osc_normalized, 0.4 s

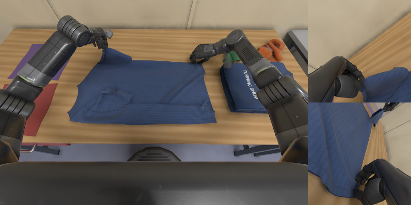R 630 -246 815, 31 2 -95, 12 99 6, 14, tips 15 34 123, 21 62 124, 4 64 125, -12 60 122, -28 62 110. L 612 243 931, 18 0 -98, -98 0 -18, 0, tips 16 -50 120, 21 -57 126, 4 -49 123, -12 -48 122, -28 -51 109. Base. Head 0 60. Camera 74 1 1374, 47 0 -88, 0 -100 0

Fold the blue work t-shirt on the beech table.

[0.001, 0.012, 0.002, 0.000, 0.000, 0.000, 0.76, 0.003, 0.048, -0.008, -0.001, -0.027, -0.003, 0.002, -0.017, 0.001, 0.000, -0.018, 0.000, 0.000, -0.022, 0.000, 0.000, 0.000, 0.000, 0.000, 0.000, 0.000, 1.00, 0.000, 0.000, 0.000, 0.000, 0.000, 0.000, 0.000, 0.000, 0.000, 0.000, 0.000, 0.000, 0.000, 0.000, 0.000, 0.000, 0.000, 0.000, 0.000, 0.000]
